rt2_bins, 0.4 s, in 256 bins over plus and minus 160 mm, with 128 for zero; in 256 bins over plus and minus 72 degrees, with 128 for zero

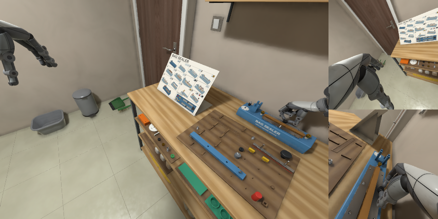R 665 -617 78, 1 0 -100, 88 47 1, 4, tips 17 34 122, 19 63 122, 7 47 75, -11 43 67. L 472 399 414, 0 0 -100, -100 0 0, 104, tips 9 10 133, 25 -112 135, 6 -113 135, -11 -113 131. Base. Camera 139 5 568, 76 5 -65, 6 -100 0

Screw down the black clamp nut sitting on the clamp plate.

0 126 129 128 128 127 70 255 128 128 128 128 128 128 128 129 127 128 129 127 128 128 128 128 128 128 0 128 128 128 128 128 128 128 128 128 128 128 128 128 128 128
